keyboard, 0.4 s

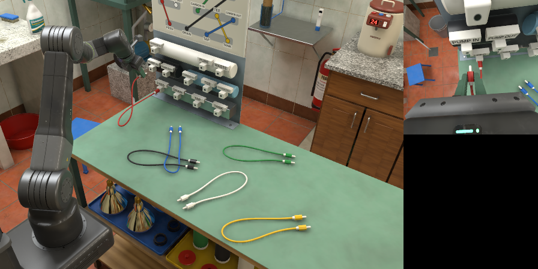R -253 804 1496, 31 86 41, 80 0 -60, 16. Base. Camera 979, 1 60 80, 100 -2 0

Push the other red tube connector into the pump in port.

> d7 f1 w12 q1 x15
